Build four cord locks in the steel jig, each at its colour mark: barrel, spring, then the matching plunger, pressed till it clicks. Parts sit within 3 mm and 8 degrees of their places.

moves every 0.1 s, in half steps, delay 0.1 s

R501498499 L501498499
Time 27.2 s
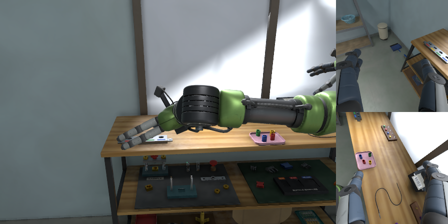C520 R646567506434560545529465589126t500425646i512574647m488574647e690533411 L478573409423551539549507587126t500575645i512426647m488426647e598543370

B502503498
B509511495
L499500499 B518522489
R494502503 B526532484
B533540480
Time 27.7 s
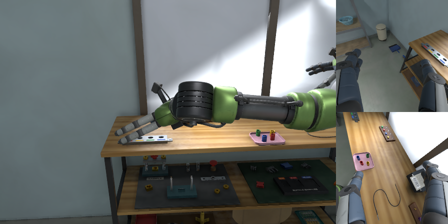C520 R644566512435559547532465588126t500425646i512574647m488574647e684533416 L473572420424550542551507585126t500575645i512426647m488426647e591543378

B538546478
B540548476
B539548476
B536544478
B532539481
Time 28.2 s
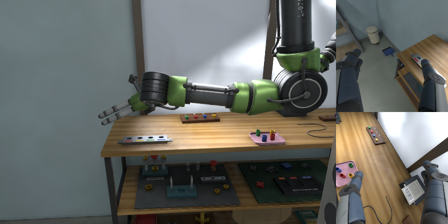C520 R632567536440560553539465585126t500425646i512574647m488574647e666533434 L454573460429551548559507580126t500575645i512426647m488426647e571543404

B525531484
B517521489
B508510494
hold
hold
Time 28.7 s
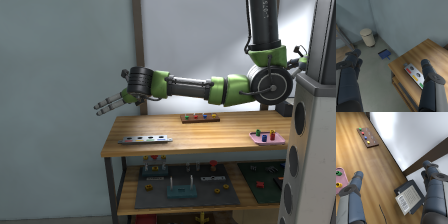C520 R630567542441560554542465584126t500425646i512574647m488574647e660533440 L450573471430551550561507579126t500575645i512426647m488426647e564543415

hold
hold
hold
hold
hold
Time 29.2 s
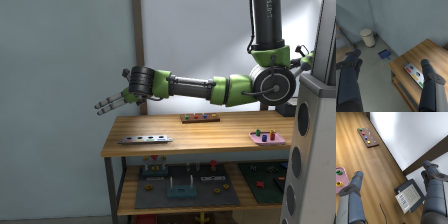C520 R631567542441560554542465584126t500425646i512574647m488574647e660533441 L450573471430551550561507579126t500575645i512426647m488426647e563543414

hold
hold
hold
hold
hold
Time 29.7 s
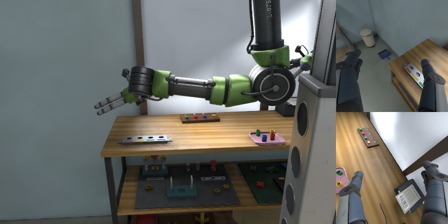C520 R631567542441560554542465584126t500425646i512574647m488574647e660533441 L450573471430551550561507579126t500575645i512426647m488426647e563543414

R505500496497506500500 L507500517497506500500t500494500i500506500m500506500
R513502492497514500500 L518500537494510498500t500488500i500512500m500512500
R522502486494524501500 L532500565490518497500t500488500i500512500m500512500
R530504482492534501500 L544498583487524498500t500489500i500511500m500511500
R534506480490540503500 L556498600486528499500t500489500i500511500m500511500
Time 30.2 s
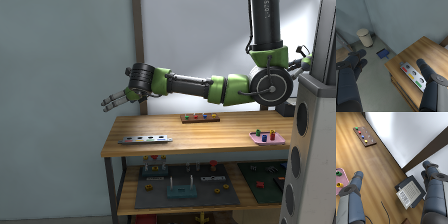C520 R634567540448562559552468579126t500425646i512574647m488574647e660535436 L454573480435554553568510573106t500562646i512439647m488439647e561543413

R538506481489544505500 L566498607483530500500t500489500i500511500m500511500
R538506481489544505500 L575498608483532500500t500489500i500511500m500511500
R541506480489546505500 L582498606484532501500t500489500i500511500m500511500
R540508479491546506500 L588498600484530501500t500489500i500511500m500511500
R541508480491546506500 L594498595485528504500t500489500i500511500m500511500
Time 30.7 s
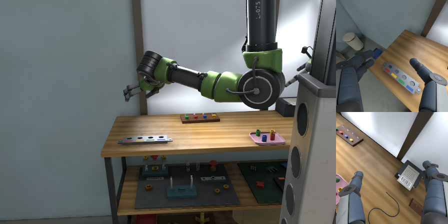C520 R643569537469566569578476558126t500425646i512574647m488574647e659540425 L472573505448561559583520553069t500544646i512457647m488457647e555544410

R541508480491544509500 L602496588485526504500t500489500i500512500m500512500
R540506482491544509500 L606498582486524502500t500488500i500512500m500512500
R540506482493546510500 L612498573487522501500t500488500i500512500m500512500
R538506481493546510500 L617498567489520502500t500487500i500513500m500513500
R540508479496546509500 L623500559489518502500t500494500i500505500m500505500
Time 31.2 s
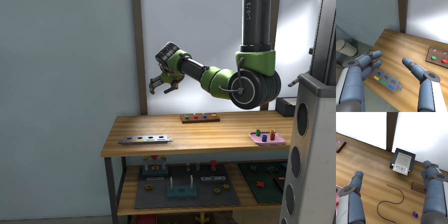C520 R652571534486569572593484533126t500425646i512574647m488574647e658542416 L493573521455566560589526538038t500528646i512473647m488473647e551544410

R540508479496546509500 L626502551490516503500t500488496i500510497m500510497
R540508482497546510500 L628504541492514501500t500496500i500504500m500504500
R540506482499546512500 L631506530492514501500t500490497i500508498m500508498
R540506482499544512500 L634508520491512499500t500479491i500516494m500516494
R540506482499544512500 L635512511492510497500t500497500i500502500m500502500
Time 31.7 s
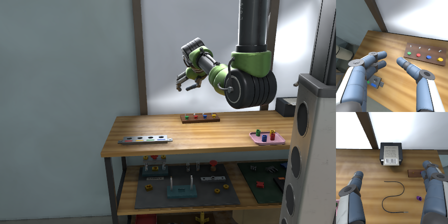C520 R661573530507570571600493497126t500425646i512574647m488574647e656544407 L524575530460570559592530526003t500508640i512488643m488488643e548544409

R537508482499542512500 L634514498494508495500t500507503i500496502m500496502
R533506485500540510500 L634518488495506496500
R527506487501532508500 L632518477496504495500
R520502490504522505500 L630520470495504494500t500503501
R512502494502512504500 L625524460496502492500
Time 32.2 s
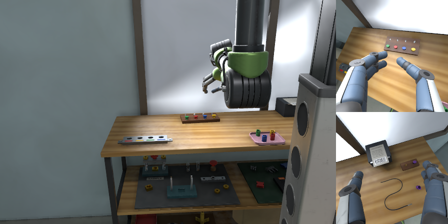C520 R668574527518571568597500474126t500425646i512574647m488574647e655545401 L549578528464573558593529522021t500519645i512482646m488482646e545544406

R505500496502506501500 L622528450495502489500
L618530439497500488500
L614530431497500488500
L607534424496500485500
L601534418496500485500
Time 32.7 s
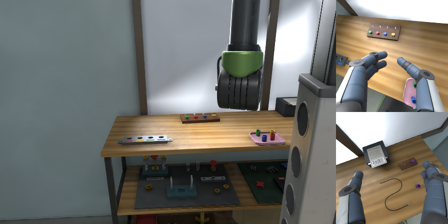C520 R668575527520571568596500472126t500425646i512574647m488574647e655545400 L575585515470577556595522521021t500520645i512481646m488481646e539543402

L596536411496500482500
L591536405496502482500
L582538399494502481500
L576536397492504480500
L565534399492504480500
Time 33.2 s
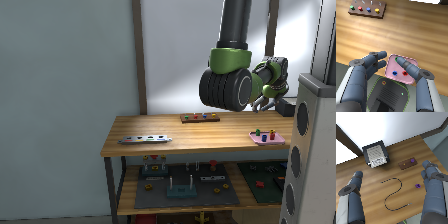C520 R668575527520571568596500472126t500425646i512574647m488574647e655545400 L594593495480583553597511520021t500520645i512481646m488481646e529542399

L555530407492504480500
L542526422493504483500
L530518441495504486500
L517512463
hold
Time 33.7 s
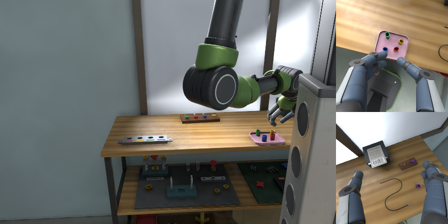C520 R668575527520571568596500472126t500425646i512574647m488574647e655545400 L603598480491586550599500517021t500520645i512481646m488481646e521540400

hold
hold
R500498497
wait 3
R499498494 L500496497
hold
hold
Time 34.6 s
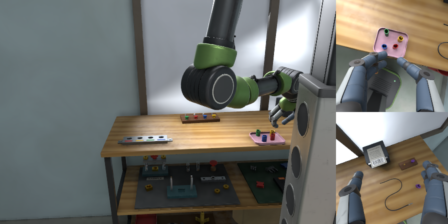C520 R668575527520571568596500472126t500425646i512574647m488574647e655545400 L603598479491586549599500517021t500520645i512481646m488481646e520540400

hold
L500500497
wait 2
L500502503493498500500
L502504511487496501500
L504508522477492501500
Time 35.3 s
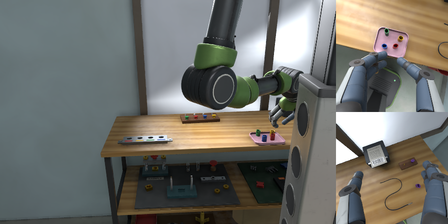C520 R668575526520571568596500472126t500425646i512574647m488574647e655545400 L603599480490589545598501518021t500520645i512481646m488481646e522540400

L503510530470490501500
L503514537463488500500
L504516540460488498500
L504518542457488498500
L504522542458488497500
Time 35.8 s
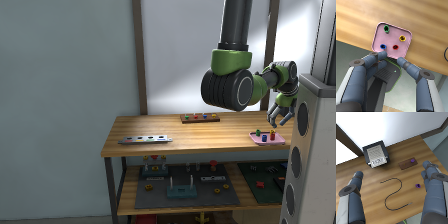C520 R668575527520571568596500472126t500425646i512574647m488574647e655545400 L604603488488598518596507526021t500520645i512481646m488481646e536544407

L504530540460488498500
L501538536465490497500
L500542524474494498500
L501540513486496499500
L500528503
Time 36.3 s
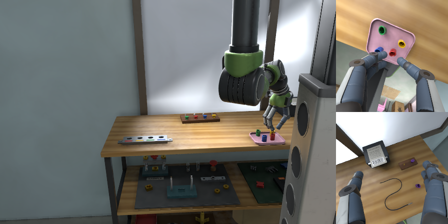C520 R668575527520571568596500472126t500425646i512574647m488574647e655545400 L605611493489599497595512529021t500520645i512481646m488481646e546545418

hold
hold
hold
hold
R500498500 L497510500
L497520500501500498500
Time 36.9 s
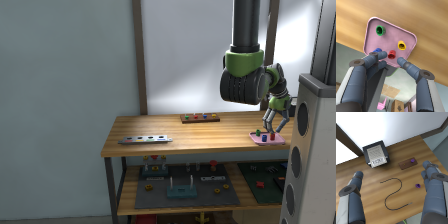C520 R668575526520571568596500472126t500425646i512574647m488574647e655545400 L605612493489599497595512529021t500520645i512481646m488481646e547545419

L497526500
L500524500
hold
hold
hold
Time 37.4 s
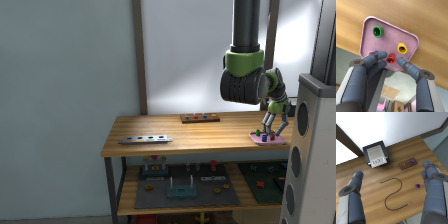C520 R668574527520571568596500472126t500425646i512574647m488574647e655545400 L605617494489599497595511530021t500520645i512481646m488481646e547545419

L498500499
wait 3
Lt500496500i500503500m500503500
Lt500495500i500504500m500504500
Lt500495500i500504500m500504500
Lt500495500i500504500m500504500
Lt500495500i500504500m500504500
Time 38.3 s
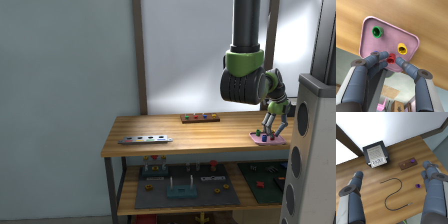C520 R668574527520571568596500472126t500425646i512574647m488574647e655545400 L605617494490599497595511530013t500515646i512485646m488485646e547545419

Lt500499500i500501500m500504500
Lt500501500i500499500m500505500
Lm500505500
Lm500506500
Lm500506500
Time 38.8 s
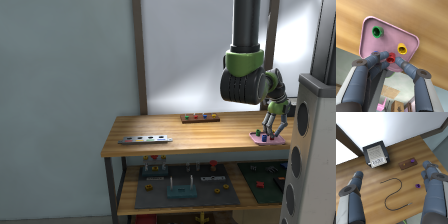C520 R668574527520571568596500472126t500425646i512574647m488574647e655545400 L605617494490599497595511530011t500515646i512485647m488489647e547545419

Lt500498499m500504499
Lt500495498i500503499m500502498
Lm500500499
Li500504499m500500499
Lt500498500
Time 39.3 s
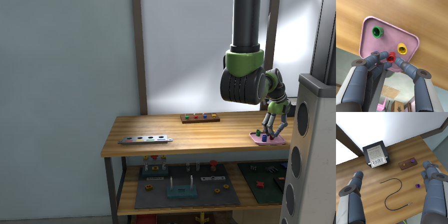C520 R668574527520571568596500472126t500425646i512574647m488574647e655545400 L605617494490599497595511530008t500513645i512484647m488493646e547545419

hold
hold
hold
hold
hold
hold
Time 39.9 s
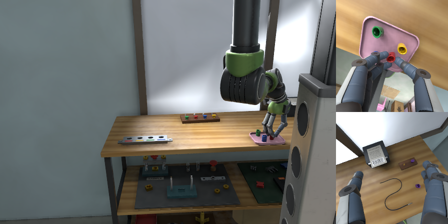C520 R668574527520571568596500472126t500425646i512574647m488574647e655545400 L605617494490599497595511530008t500514646i512484647m488493645e547545419

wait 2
L500478497
L498456499
L487426508502502497500
L472412522506504495500
L443420545513506492500
L418440562519508491500
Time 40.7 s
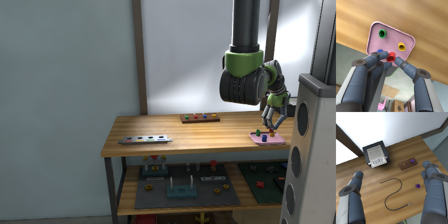C520 R668574527520571568596500472126t500425646i512574647m488574647e655545400 L601603497492600500596507528008t500514646i512484647m488493645e545545417

L397466574523510492500
L388482577525510496500
L381494572524510500500
L378498567522510504500
L375500560520508507500
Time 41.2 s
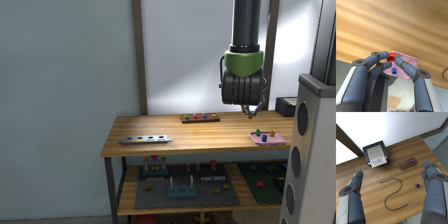C520 R668574527520571568596500472126t500425646i512574647m488574647e655545400 L580599512497599516597500522008t500514646i512484647m488493645e545545415

L374500555517508510500
L372498548516506512500
L368498543513506512500
L365500533509506514500
L362500527508506516500
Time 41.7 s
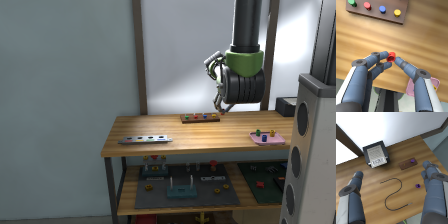C520 R668574527520571568596500472126t500425646i512574647m488574647e655545400 L553599524492596528598503517008t500514646i512484647m488493645e545545420

L363498519506506516500
L363498512503506517500
L362498504498506516500
L362500497496506516500
L362500489492506514500
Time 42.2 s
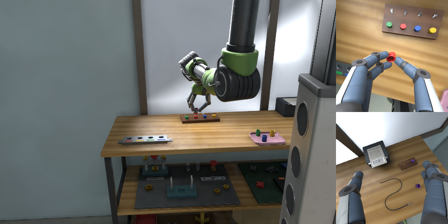C520 R668574527520571568596500472126t500425646i512574647m488574647e655545400 L523599527483594531598514512008t500514646i512484647m488493645e542544427

L362500482489506515500
L363498475488506513500
L365496469485506511500
L366498460483508507500
L368498454479508505500
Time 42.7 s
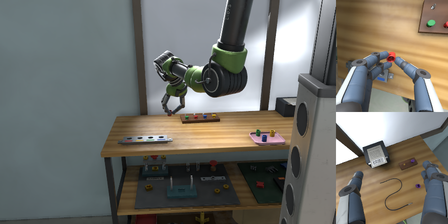C520 R668574527520571568596500472126t500425646i512574647m488574647e655545400 L491599522476594523597524505008t500514646i512484647m488493645e534542436

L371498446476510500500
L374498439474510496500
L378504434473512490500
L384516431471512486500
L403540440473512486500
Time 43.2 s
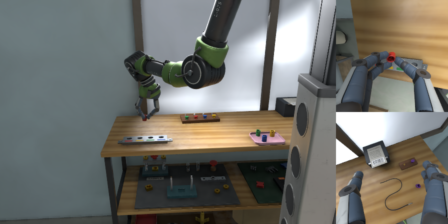C520 R668574527520571568596500472126t500425646i512574647m488574647e655545400 L466600511480598509598521494008t500514646i512484647m488493645e518536446

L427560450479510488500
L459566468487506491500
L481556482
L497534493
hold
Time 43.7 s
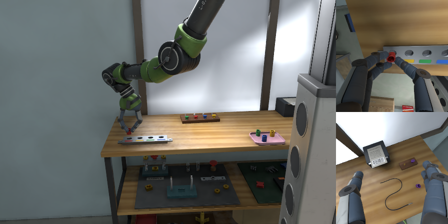C520 R668574527520571568596500472126t500425646i512574647m488574647e655545400 L454613503488599498598511487006t500512645i512486646m488494645e505528452

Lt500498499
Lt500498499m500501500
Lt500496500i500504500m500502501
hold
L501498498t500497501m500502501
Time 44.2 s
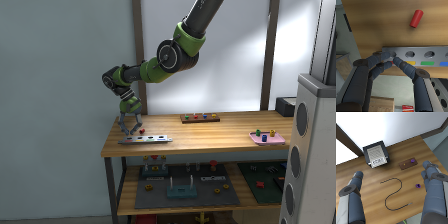C520 R668574527520571568596500472126t500425646i512574647m488574647e655545400 L454613503488599498598512487000t500509645i512489646m488494646e505528452

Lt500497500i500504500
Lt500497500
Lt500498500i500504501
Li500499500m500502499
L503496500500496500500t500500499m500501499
